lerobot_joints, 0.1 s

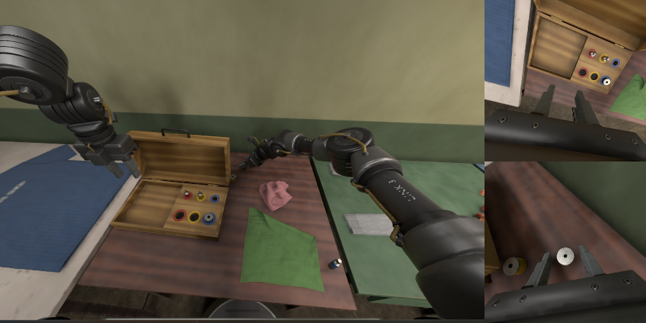R joints 83 7 -120 53 -20 15 -89, 721 -11 34, 32 55 -77, 87 -50 0, 52. L joints 138 44 -130 123 -69 26 -18, 436 329 283, 0 0 -100, 0 -100 0, 40. Torso joints 756. Base. Head 0 45. Camera 132 0 634, 71 0 -71, 0 -100 0
{"right_j1.pos": 82.6, "right_j2.pos": 7.2, "right_j3.pos": -119.7, "right_j4.pos": 52.9, "right_j5.pos": -19.8, "right_j6.pos": 14.8, "right_j7.pos": -89.4, "right_grip.pos": 47, "left_j1.pos": 138.0, "left_j2.pos": 44.2, "left_j3.pos": -129.8, "left_j4.pos": 123.3, "left_j5.pos": -69.2, "left_j6.pos": 25.5, "left_j7.pos": -18.2, "left_grip.pos": 36, "t1.pos": 755.9, "forward.pos": 0.0, "left.pos": 0.0, "turn_left.pos": 0.0, "pan.pos": 0.0, "tilt.pos": 44.9}

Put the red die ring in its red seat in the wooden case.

{"right_j1.pos": 82.6, "right_j2.pos": 7.2, "right_j3.pos": -119.7, "right_j4.pos": 53.0, "right_j5.pos": -19.8, "right_j6.pos": 14.8, "right_j7.pos": -89.4, "right_grip.pos": 25, "left_j1.pos": 138.0, "left_j2.pos": 44.2, "left_j3.pos": -129.8, "left_j4.pos": 123.3, "left_j5.pos": -69.2, "left_j6.pos": 25.5, "left_j7.pos": -18.1, "left_grip.pos": 36, "t1.pos": 755.9, "forward.pos": 0.0, "left.pos": 0.0, "turn_left.pos": 0.0, "pan.pos": 0.1, "tilt.pos": 45.0}
